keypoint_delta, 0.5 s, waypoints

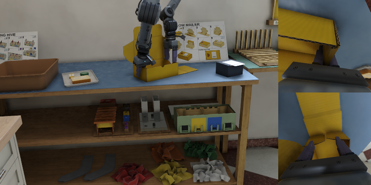R 180 442 1806, -1 100 0, 50 1 -86, 71. L -18 500 1689, -17 94 30, -86 1 -51, 16. Base. Camera 1392, -2 34 94, 100 5 0

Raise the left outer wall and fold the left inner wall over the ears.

R502505500498501503503499496 L499502498512500507485500490 B500500500
